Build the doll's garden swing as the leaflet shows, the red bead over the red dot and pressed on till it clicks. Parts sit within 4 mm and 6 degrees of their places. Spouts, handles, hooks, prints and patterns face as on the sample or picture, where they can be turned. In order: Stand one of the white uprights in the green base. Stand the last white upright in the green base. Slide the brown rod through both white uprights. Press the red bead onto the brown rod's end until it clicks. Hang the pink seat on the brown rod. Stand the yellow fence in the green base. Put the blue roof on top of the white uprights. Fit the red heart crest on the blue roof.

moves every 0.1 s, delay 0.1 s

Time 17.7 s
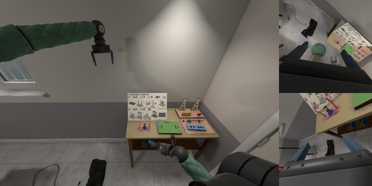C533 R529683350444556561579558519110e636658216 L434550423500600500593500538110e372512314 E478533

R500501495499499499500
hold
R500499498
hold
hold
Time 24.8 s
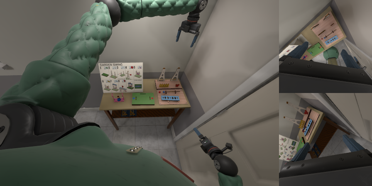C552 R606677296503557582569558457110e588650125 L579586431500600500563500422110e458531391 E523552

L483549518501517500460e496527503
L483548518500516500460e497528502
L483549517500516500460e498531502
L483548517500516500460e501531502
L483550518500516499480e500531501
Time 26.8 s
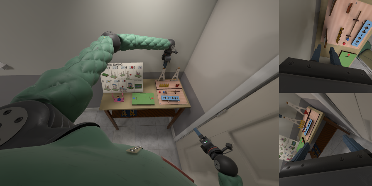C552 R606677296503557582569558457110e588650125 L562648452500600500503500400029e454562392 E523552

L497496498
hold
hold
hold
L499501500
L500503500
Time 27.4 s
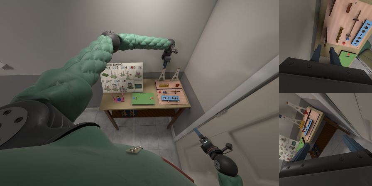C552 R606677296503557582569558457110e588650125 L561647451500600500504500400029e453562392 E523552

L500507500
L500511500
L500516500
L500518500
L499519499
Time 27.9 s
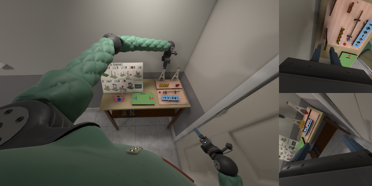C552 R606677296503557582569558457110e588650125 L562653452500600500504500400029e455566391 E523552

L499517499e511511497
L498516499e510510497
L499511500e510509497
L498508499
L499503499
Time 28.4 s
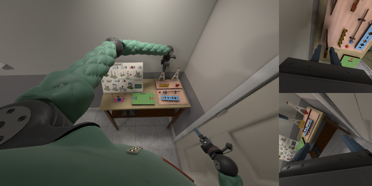C552 R606677296503557582569558457110e588650125 L562662452500600500503500400029e457569390 E523552

hold
hold
L498498499500500499472
hold
L498498499500500500500
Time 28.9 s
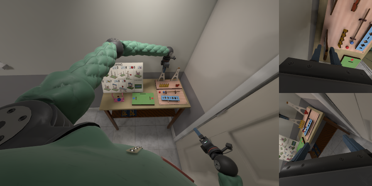C552 R606677296503557582569558457110e588650125 L562663452501600500503500400024e457570390 E523552

hold
hold
hold
hold
L499496500
L499493500
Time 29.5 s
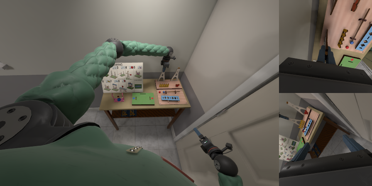C552 R606677296503557582569558457110e588650125 L562663452500600500503500400006e457570390 E523552

L499488499
L498483499
L496478497500502500500
L493477495500504500500
L487478489500507500500e486489502
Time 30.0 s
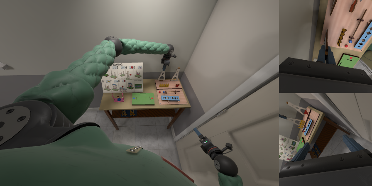C552 R606677296503557582569558457110e588650125 L561655451500600500502500400006e453566391 E523552

L480480484500511500500e477488502
L473480478500516500500e469488502
L469482475499518500500e466490501
L468483474499519500500e464491499
L468483473499520500500e464492498
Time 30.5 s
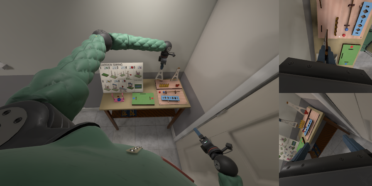C552 R606677296503557582569558457110e589650125 L550646441500600500477500403006e435558392 E523552

L468485472500520500500e464492497
L467488472500520500500e465494496
L467491472500520500500e467496495
L466494472499520500500e467495494
L466498471499520500500
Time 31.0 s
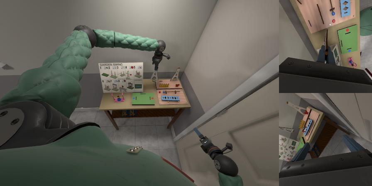C552 R606677296503557582570558457110e589651125 L534640427501600501443501418006e414554389 E523552

L466498472500519500500
L467498471500519501500
L466501471500520501500
L467503471500520500500e468498489
L467506472500520500500
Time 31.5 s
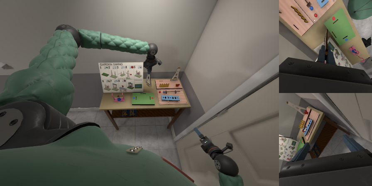C552 R606676296503557582570558457110e589650125 L516639412500600500418501443006e395552384 E523552

L468509472499519500500
L469513472499519500500
L469513473500520500500
L469514472500520500500e475503487
L471515473500518500500
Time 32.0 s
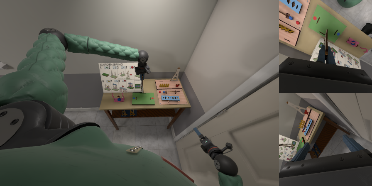C552 R607676296503557582570558457110e590650125 L500646398501600500403501475006e380554376 E523552

L474516476500517501500
L480516482500513501500
L487515488500509500500
L493512492
L498507497
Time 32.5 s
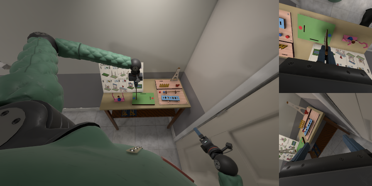C552 R607676296503557582570558457110e590651126 L490655389501600500400501499006e372557372 E523552

hold
hold
L500498498
hold
hold
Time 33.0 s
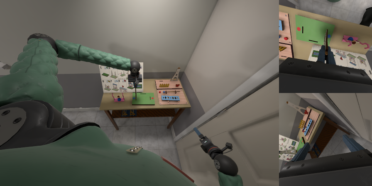C552 R607676296503557582570558457110e590650126 L489657389501600500400501499006e372557372 E523552

hold
L502499499
L503499499
hold
hold
hold
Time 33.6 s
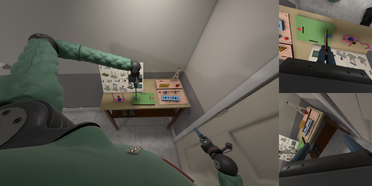C552 R607676296503557582570558457110e590651126 L490657389501600500400501499006e373558372 E523552

L500499498
L499500498
L499502498
L500503499
L500504499
L500503499
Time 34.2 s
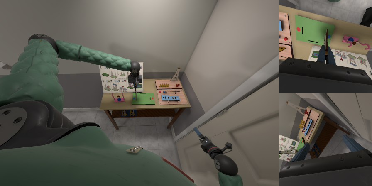C552 R607676296503557582570558457110e590651126 L490658389501600500400501499006e373558372 E523552

L500504498
L501504498
L501505499
L500507499
L500509499e506502503
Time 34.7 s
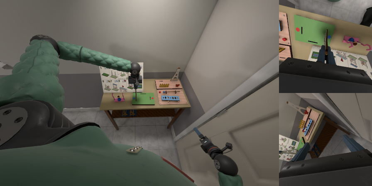C552 R607676296503557582570558457110e590651126 L490661389500600500400500499006e374560373 E523552

L500509499
L500508499
hold
hold
L499509499
L499511499
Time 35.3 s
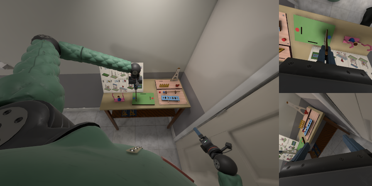C552 R607677297503557582570558457110e590651127 L490662390500600500400500499006e374559374 E523552

L499511499
hold
L499506499
L499504498
L499503498
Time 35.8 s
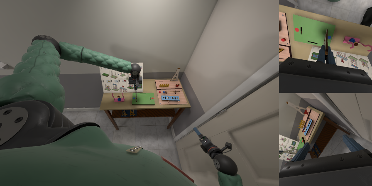C552 R607677297503557582570558457110e590651127 L490663390500600499400500499006e374560373 E523552

hold
hold
L500508499
L500513499
L500514498
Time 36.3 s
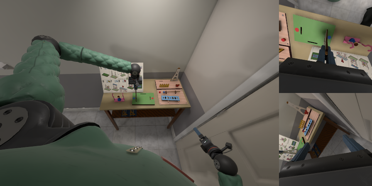C552 R607677297503557582570558457110e590651127 L490663390500600500400500499006e375560374 E523552

L499511498
L499507498
L499502498
L499501498
hold
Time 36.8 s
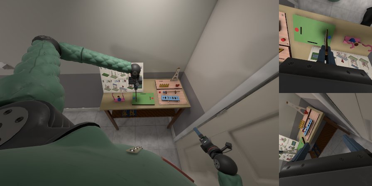C552 R607677297503557582570558457110e590651126 L490663389500600500400500499006e374560373 E523552

hold
hold
L500501498500501500522
hold
hold
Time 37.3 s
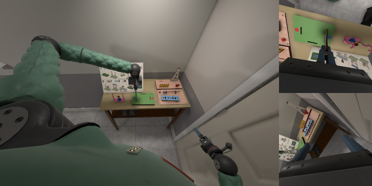C552 R607677296503557582570558457110e590651126 L489663389501600500400501500021e374560373 E523552

hold
hold
L500495498
L500489499
L500481499
L501473499
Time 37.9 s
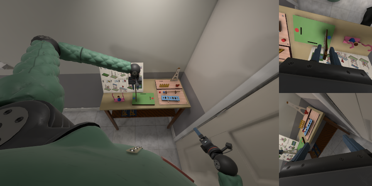C552 R607677296503557582570558457110e590650126 L489661389501600500400501500028e373559372 E523552

L504467502501498500500e500486501
L508466507500495500500e505485504
L515471516500492501500
L524477524500488501500
L534483529500484500500
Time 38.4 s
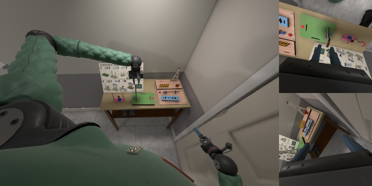C552 R607677296503557582570558457110e590651126 L494646394500600500400500491028e377553375 E523552

L541489530500482500500e540499521
Re502502503 L545494529500481500500e547499522
L548495527500480500500e551500522
L547497525501481500500e550503519
L548495525501481500500
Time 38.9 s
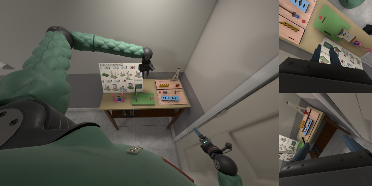C552 R607677296503557582570558457110e589650125 L516642410500600499409500458028e399552385 E523552

L548497526501481500500
L549497526500480500500
L549497526500481500500e555506511
L549498526501481500500e557505509
L548499525501481500500e555505506
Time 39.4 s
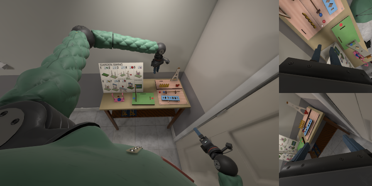C552 R606677296503557582569558457110e589650125 L541641424500600499429499430028e426555391 E523552

L548499524501481499500e556508504
L549499523501481499500e559509502
L549500522501481500500e562509499
L548500522501481500500e562511496
L548499523501481500500e564510492
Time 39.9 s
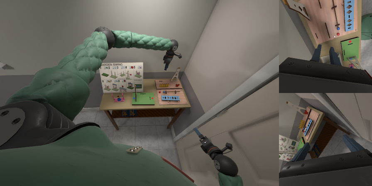C552 R606677296503557582569558457110e589650125 L567641437500600499457499410028e455558392 E523552

L548501522501481500500e569513489
L549501522501481499500e573512485
L547503521501481499500
L542502520501483500500
L533506516501487500500
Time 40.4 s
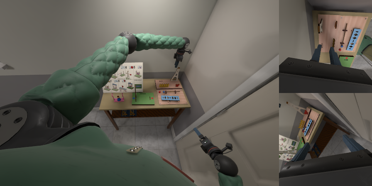C552 R606677296503557582569558457110e588650125 L592643449500600499491499400028e488563384 E523552

L523508511501491500500
L510508506501494499500
L501506502
L496503501
hold
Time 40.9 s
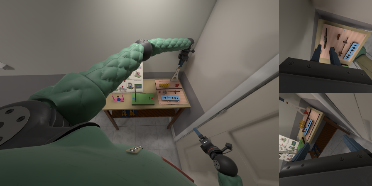C552 R605677296503557582569558457110e587650125 L601647453500600500503500400028e500567379 E523552

hold
hold
hold
hold
L496498498
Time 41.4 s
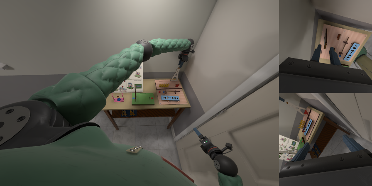C552 R605677296503557582569558457110e587650125 L601647453500600500503500400028e500567379 E523552

L495498498
hold
hold
hold
L499500499
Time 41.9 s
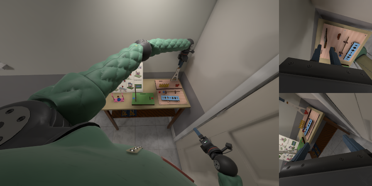C552 R605677296503557582569558457110e588650125 L601647453500600500503500400028e500567379 E523552

L498502499
L498507498
L497511498
L498515498
L498516499
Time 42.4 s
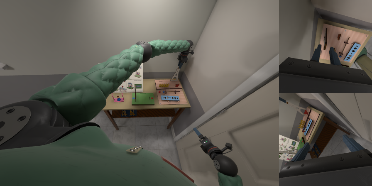C552 R605677296503557582569558457110e588650125 L600652453500600500503500400028e501570378 E523552

L498517499
L498517499
L498514499
L498511498
L497506498
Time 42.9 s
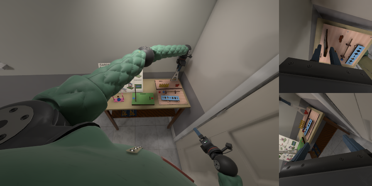C552 R605677296503557582569558457110e587650125 L601661453500600500503500400028e504576375 E523552

L497503498
hold
hold
L498498498500500500472
hold
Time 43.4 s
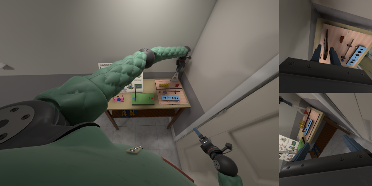C552 R605677296503557582569558457110e587650125 L601663453500600500503500400028e505577375 E523552

hold
hold
hold
hold
hold
L498495498
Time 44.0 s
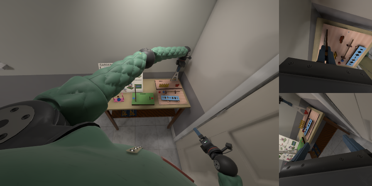C552 R605677296503557582569558457110e587650125 L601663453500600500503500400006e505577375 E523552

L498492498e515498492
L498486498
L497482498
L495479496500501500500
L492477494500503500500
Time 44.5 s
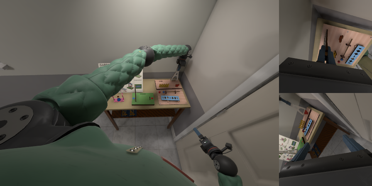C552 R605677296503557582569558457110e587650125 L600658453500600500503500400006e501572377 E523552

L486477489500508500500
L478479483500512500500e467486516
L472480478499516500500e460485517
L468481474499518500500e457487516
L467482472499519500500e457489513
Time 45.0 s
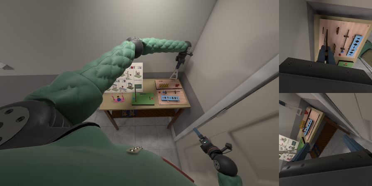C552 R605677296503557582569558457110e588650125 L591647445500600500483500401006e479563387 E523552

L467482471499520500500e460490511
L467485471499520500500e460490508
L466488471499520500500
L465490471499520500500
L465494472500520500500
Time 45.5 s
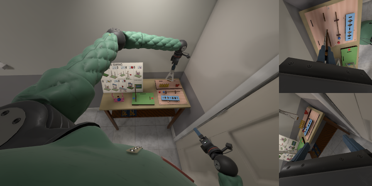C552 R606677296503557582569558457110e588650125 L575640431500600500450500413006e455557392 E523552

L464496471500520500500e463496502
L464498470499520500500e465495501
L465499471499520500500
L464501471499520501500
L464502471500520501500
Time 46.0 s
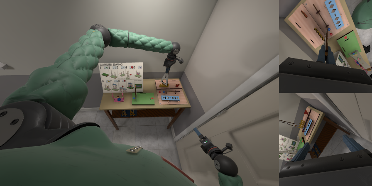C552 R606676296503557582569558457110e589650125 L557639416500600500422500437006e434553392 E523552

L466506471500519500500e469500497
L466510472500519500500e470503496
Re501503505 L467512473499519500500e473504496
L466515472499520500500
L467515472499520500500
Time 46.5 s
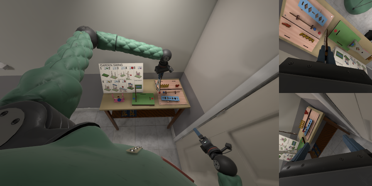C552 R606677296503557582569558457110e589651125 L540645401500600500405500468006e418555390 E523552

L469514474500519500500
L472516477500516500500
L478516481500513500500e485505496
L486514487500509500500
L492512493
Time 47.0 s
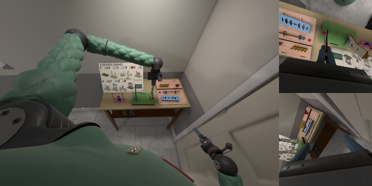C552 R607677296503557582570558457110e589650126 L527653390500600500400500497006e407557387 E523552

L497508497
hold
hold
hold
hold
hold
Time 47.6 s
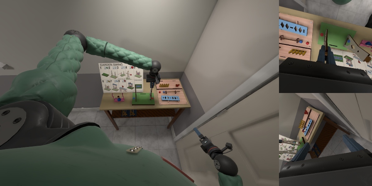C552 R606677296503557582570558457110e589650125 L525656389500600500400500499006e407559387 E523552

hold
L501499500
hold
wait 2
L499501499500501500500
L498503499
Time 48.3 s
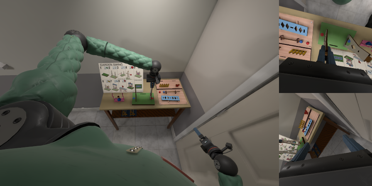C552 R606677296503557582569558457110e589650125 L526656389500600500400500499006e407559387 E523552

L499504499
L499504499
L499504499
L499504499
L500504499
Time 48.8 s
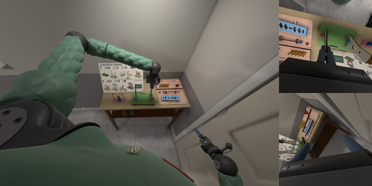C552 R606677296503557582569558457110e589650125 L525659389500600500400500500006e407560387 E523552

L500504499
L499505499
L499508499
L499509499
L499508499
